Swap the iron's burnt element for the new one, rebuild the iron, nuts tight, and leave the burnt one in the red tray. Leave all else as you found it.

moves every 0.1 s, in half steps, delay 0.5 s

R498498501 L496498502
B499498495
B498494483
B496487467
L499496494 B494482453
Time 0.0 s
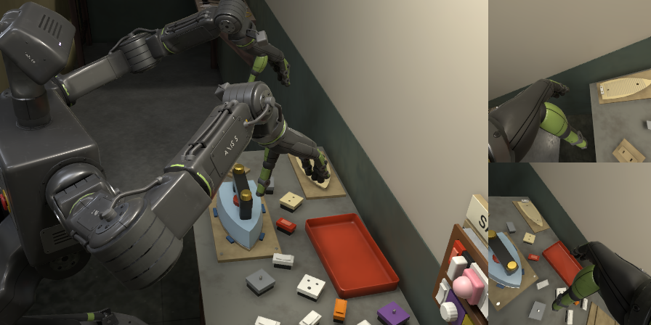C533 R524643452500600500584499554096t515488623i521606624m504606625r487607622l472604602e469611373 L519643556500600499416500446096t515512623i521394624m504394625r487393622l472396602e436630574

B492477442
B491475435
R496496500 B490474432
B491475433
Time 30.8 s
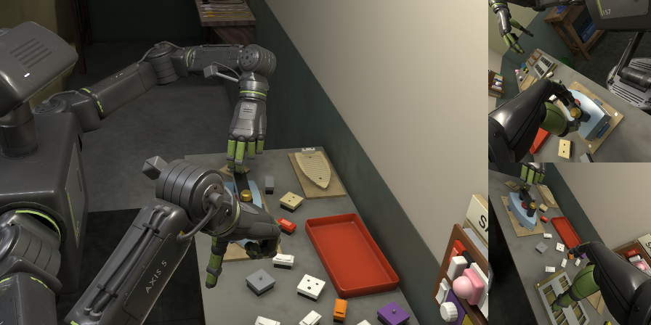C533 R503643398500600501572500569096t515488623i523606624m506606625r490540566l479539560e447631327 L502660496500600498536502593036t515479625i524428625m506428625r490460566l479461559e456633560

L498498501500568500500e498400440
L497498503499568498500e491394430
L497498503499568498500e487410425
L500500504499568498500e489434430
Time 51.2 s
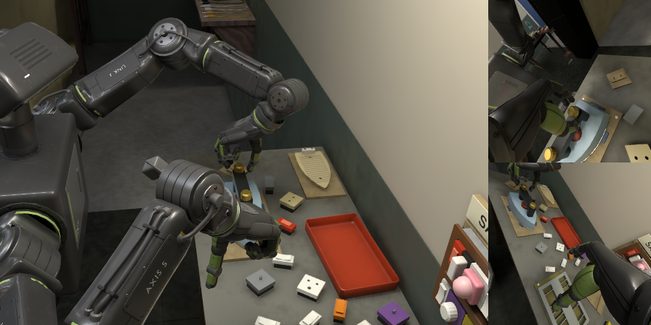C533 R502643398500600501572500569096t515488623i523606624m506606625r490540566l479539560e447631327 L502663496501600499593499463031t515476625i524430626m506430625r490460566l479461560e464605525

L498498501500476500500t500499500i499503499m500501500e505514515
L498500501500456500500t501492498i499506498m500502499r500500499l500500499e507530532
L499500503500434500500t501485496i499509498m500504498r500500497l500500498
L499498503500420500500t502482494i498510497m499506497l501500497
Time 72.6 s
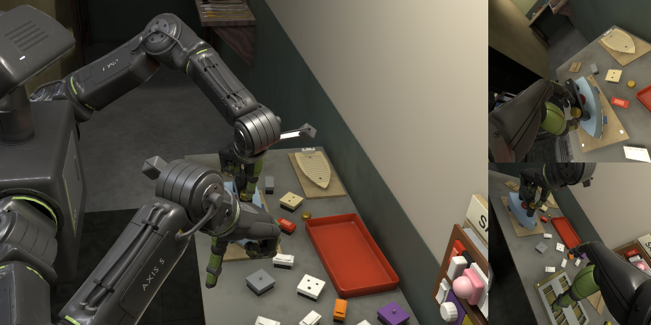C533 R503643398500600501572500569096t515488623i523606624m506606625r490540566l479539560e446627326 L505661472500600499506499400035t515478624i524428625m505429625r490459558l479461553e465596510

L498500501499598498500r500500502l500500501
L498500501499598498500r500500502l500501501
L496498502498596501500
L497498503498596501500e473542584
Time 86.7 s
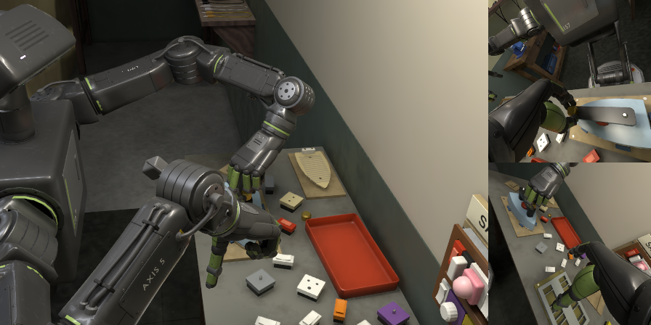C533 R503643398500600501572500569096t515488623i523606624m506606625r490540566l479539560e445627326 L506663472500600500570500572016t515469624i524438625m506438626r490460563l479460556e469618536

L496496502500408500500l500499498e443396479
L498498501500414500500t500485496r499499498
L498498501500420500500e444370402
L496496502500428500500
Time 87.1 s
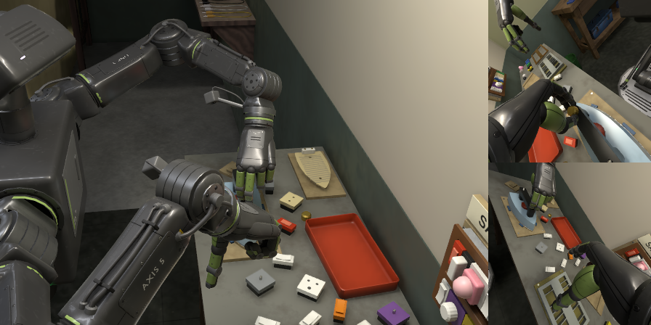C533 R502643398500600501572500569096t515488623i523606624m506606625r490540566l479539560e445627326 L506663472500600500491500600016t516469624i523439625m506439626r490460559l479459554e455608553

L496498502500434500500i499507498r500498499
L497498503500436500500e455432367
L497496503500436500500e467462394
L497498503501436502500e479480417
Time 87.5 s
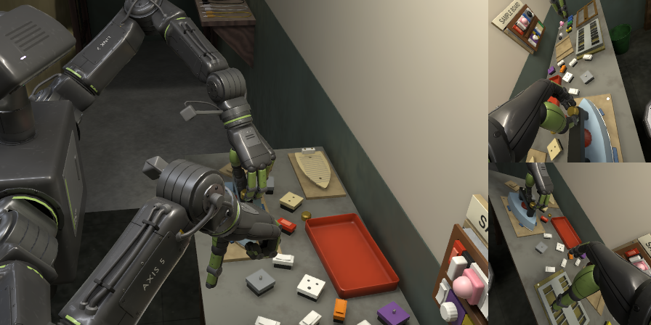C533 R503643399500600501572500569096t515488623i523606624m506606625r490540566l479539560e445627326 L506663472501600500436501577016t516470624i523439625m506439625r490459557l478458552e446591548

L499498503503434501500e492492438
L499498503502420499500e512504458
L499498503500406500500e534518474
L501498502500400500500e557532486
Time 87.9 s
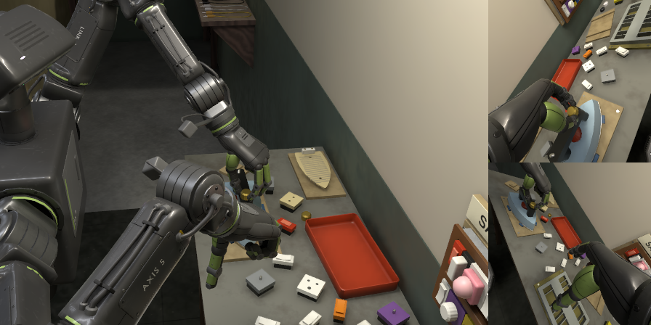C533 R502643398500600501572500569096t515488623i523606624m506606625r490540566l479539560e445627326 L506663472502600499405502531016t515469624i524439625m506438626r490457556l478458551e433568515

L501498502500398500500e573544492
L500498500500400500500e581556495
L500498500501400502500e584568498
L501498502501398502500e585580500
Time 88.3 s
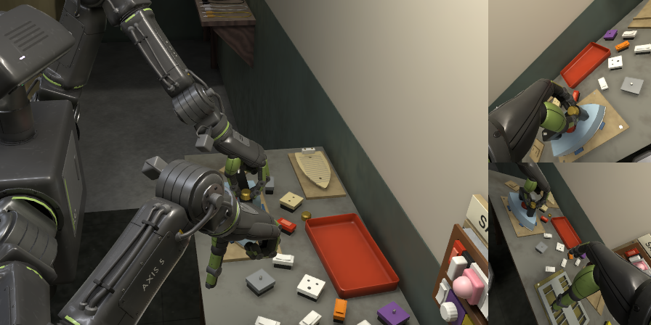C533 R502643398500600501572500569096t515488623i523606624m506606625r490540566l479539560e446626326 L506663472502600500403501475016t516469624i524439625m506438626r490457556l478458551e435569505

R498498501 L500498500500398500500e580588504
L500498500500398500500e571594508
L499498503498404501500e561594510
L497498503498420501500e533554496
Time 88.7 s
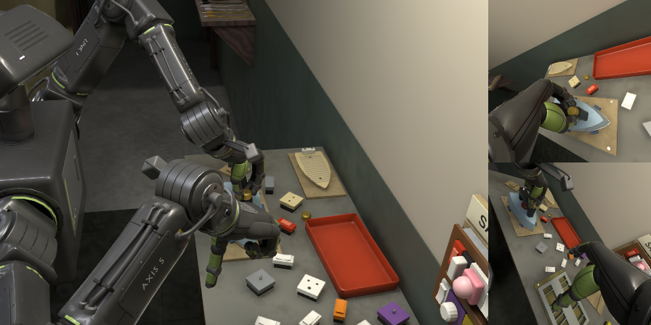C533 R502643399500600500572500569096t515488623i523606624m506606625r490540566l479539560e446626326 L505663471502600499447500415016t515469625i524439625m506438626r490457556l478458551e452581505

L497500503501434502500e494492461
L497500503501444502500e472460436
L497498503500456500500e472466440
L497498503497470499500e482482458
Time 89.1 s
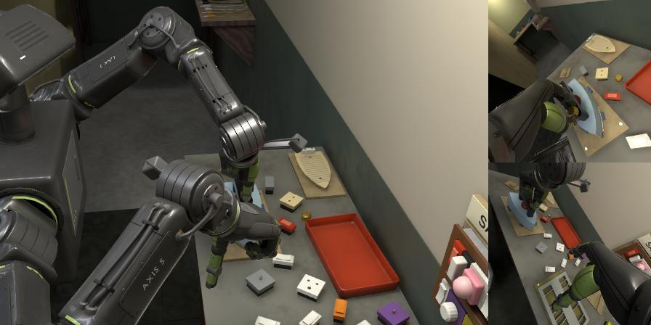C533 R503643398500600501572500569096t515488623i523606624m506606625r490540566l479539560e445627326 L505663471501600499512499401016t515469624i524439625m506438626r490457556l478458551e465595506

L497498503497484499500
hold
Lt500484495i499506498
hold
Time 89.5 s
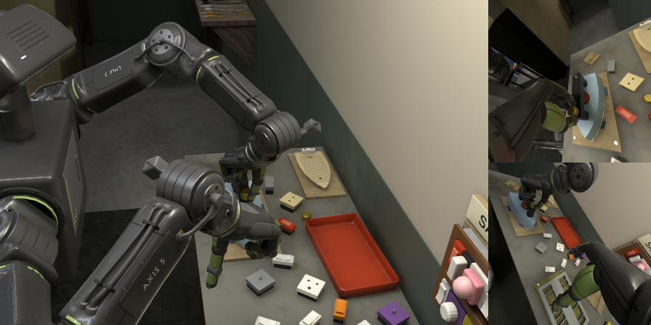C533 R502643398500600501572499569096t515488623i523606624m506606625r490540566l479539560e445626326 L505663471501600499564499423016t515470625i524439625m506439626r490457556l478458551e464596496

L497496503500504500500t500489497i500504499m499506498
L497490503500512500500t500498500i500501500m500501500
L497484503500526500500t500501500i500498500m500498500e500496511
L496482502500544500500t500503500i499496500m501496500e504500529
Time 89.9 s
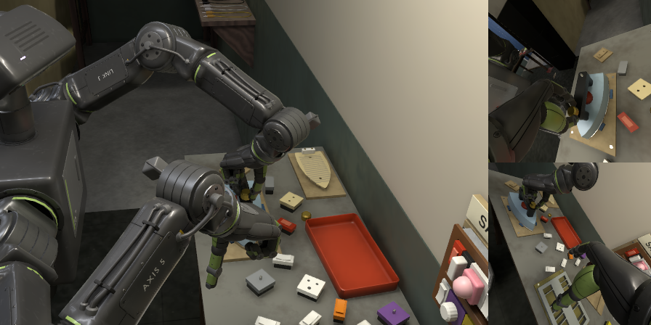C533 R503643398500600501572500569096t515488623i523606624m506606625r490540566l479539560e446626326 L505663471501600498571498430016t515470625i524439625m506439626r490457556l478458551e463595494

L498488501500562500500t500506500i500493500m500493500r500501501l500500501e509504540
L498496501500580500500t500509499i500490500m500490499r500502504l501502503e513512555
L498498501499592498500t500506499m500493499r500501503l500501503e517522569
L500498500498596496500r500502506l500502505e497496558
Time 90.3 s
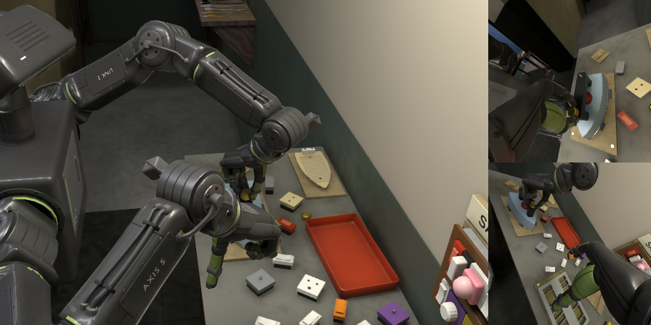C533 R503643398500600501572500569096t515488623i523606624m506606625r490540566l479539560e446626326 L505662471501600499564498423018t515472625i524439625m506438626r490457556l478458551e463594495

L501496502499596498500r500501504l500500503e478470545
L496496502502596499500t500499500r500500504l500500503
L496498502500598500500r500500502
L499498503500598500500r500500502l500500502
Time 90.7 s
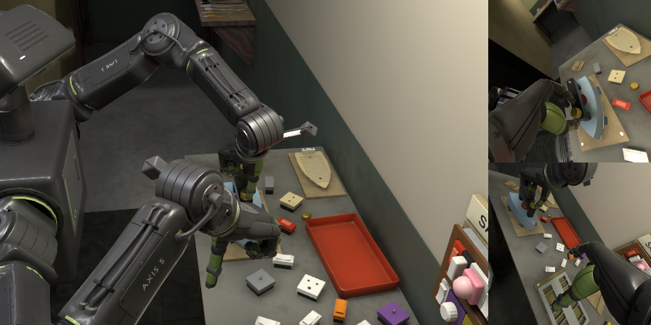C533 R502643398500600501572500569096t515488623i523606624m506606625r490540566l479539560e445627326 L505661471500600499511499401035t515479624i524429625m506428625r490458559l478460554e465596508

L499498503499598498500r500500502
L497500503497596499500r500500502
L497500503500596500500l501501501
L498498501500598500500
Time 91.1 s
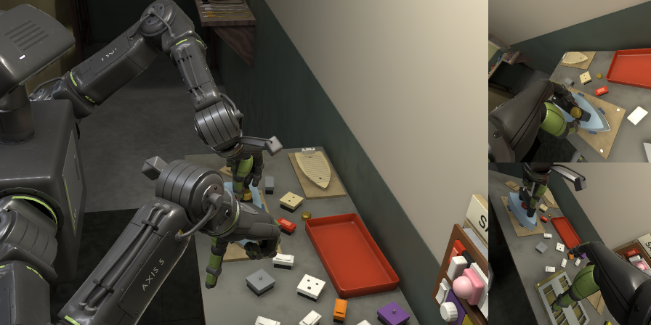C533 R502643398500600501572499569096t515488623i523606624m506606625r490540566l479539560e445626326 L505660471500600499441499419036t515479624i524428625m507427625r490459564l478460558e461592520

L498498501500596500500e476546580
L497500503500592500500
L499500503498590501500
L499498503497588499500
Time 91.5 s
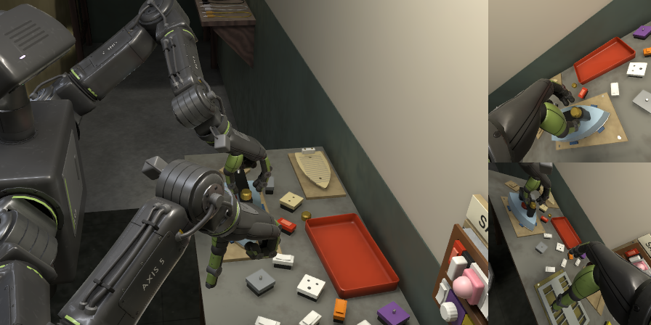C533 R502643398500600501572500569096t515488623i523606624m506606625r490540566l479539560e445626326 L505660472500600499402500480036t515479624i524428625m507427625r490459566l478460559e457597540

L499498503499586498500e509568526
L501498502500586500500e523580512
L499500503500588500500
L499500503499592498500
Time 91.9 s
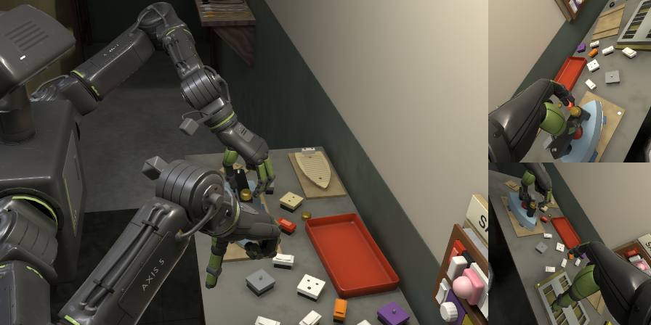C533 R502643398500600501572499569096t515488623i523606624m506606625r490540566l479539560e445627326 L505660472500600500409500541036t515479624i524428625m507427625r490459566l479461560e453605553

L498498501499596498500
L498500501500600500500
L498500501500600500500
L498498501499600498500e548506420
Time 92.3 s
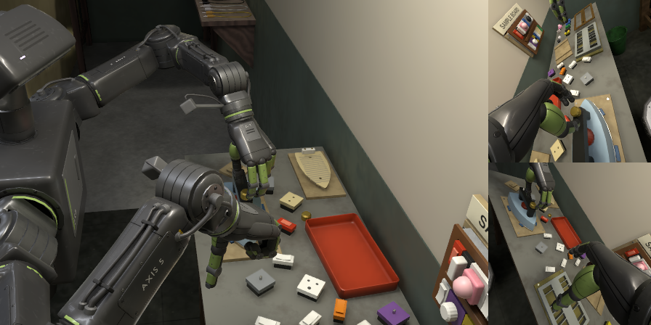C533 R502643398500600501572500569096t515488623i523606624m506606625r490540566l479539560e445627326 L506660472500600499453500588036t515479624i524428625m507427625r490459566l479461560e455619559

L498498501499598498500
L496498502501598497500e534484413
L496500502502598499500e526464410
L498498501501592497500e516444417
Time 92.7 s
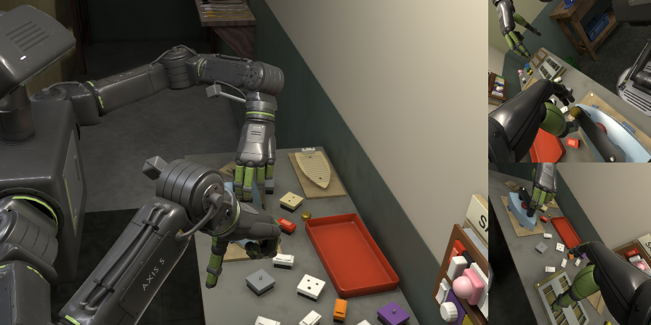C533 R503643398500600501572500569096t515488623i523606624m506606625r490540566l479539560e445627326 L506660472499600499533501594036t515479624i524428625m507427625r490459566l479461560e467632547

L498498501501582497500e500422426
L499498503501574497500e489406424
L500498504499568498500e481412421
L499502503500566500500e479434426
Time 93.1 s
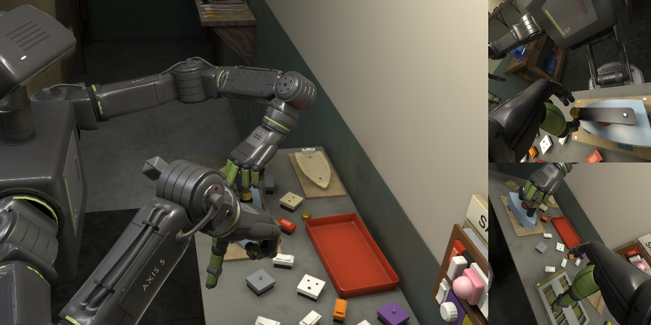C533 R503643398500600500572500569096t515488623i523606624m506606625r490540566l479539560e445627326 L505661472499600498588502547036t515479624i524428625m507427625r490459566l479461560e474628529

L499508503500554500500e486466449
L499512503500536500500
L498510505500520500500
hold
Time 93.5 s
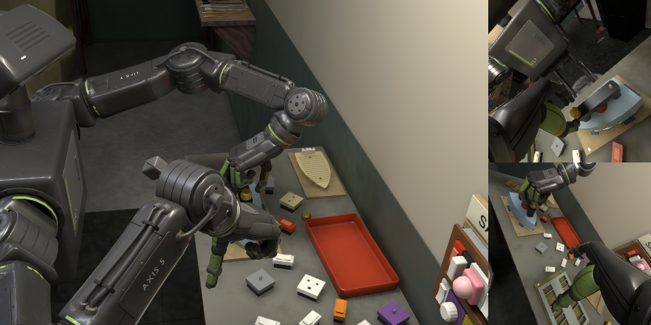C533 R502643398500600500572500569096t515488623i523606624m506606625r490540566l479539560e445627326 L505660471501600498600499491036t515479624i524428625m507427625r490459566l479461560e472610512

hold
hold
L497500499499498498500t500496500i500505500m500504500
L498500496499496498500
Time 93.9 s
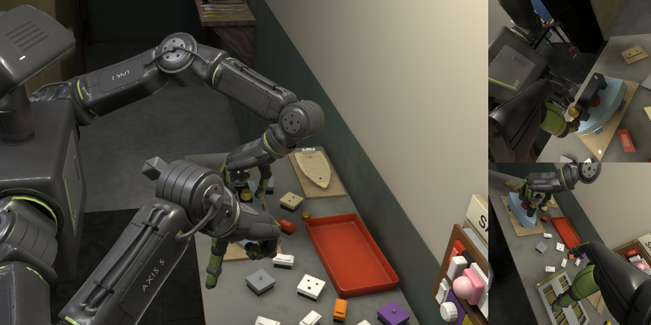C533 R503643398500600501572500569096t515488623i523606624m506606625r490540566l479539560e446626326 L505663472500600499593499462036t515479624i524428625m507427625r490459566l479461560e471606506

L499498498500494500500t500496500i500505500m500504500
L498498501500494500500t500497500i500505500m500504500
L497498503500494500500t500497500i500505500m500504500
L497498503500492500500t500497500i500505500m500504500e503510507
L496498502500484500500t500497500i500505500m500504500e506514513
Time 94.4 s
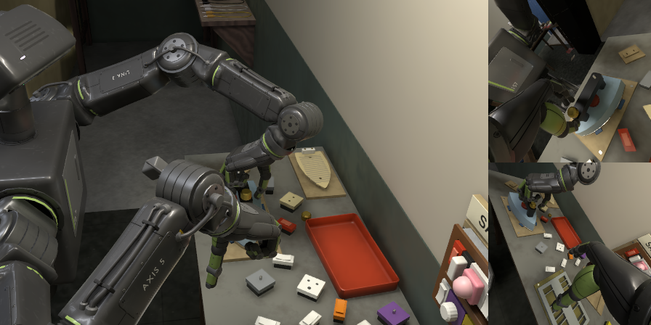C533 R502643398500600501572500569096t515488623i523606624m506606625r490540566l479539560e445627326 L505663471501600498593499463032t515477624i524430625m507429625r490459566l479461560e471606506

L498498501500472500500t500497500i500505500m500504500e509520520
L498500501500448500500t500499500i499500500m500504500
L498500501500426500500i499502499m499500500e504522553
L498500501500412500500t501494499i499505499m500502499r500500499l500500499e501532576
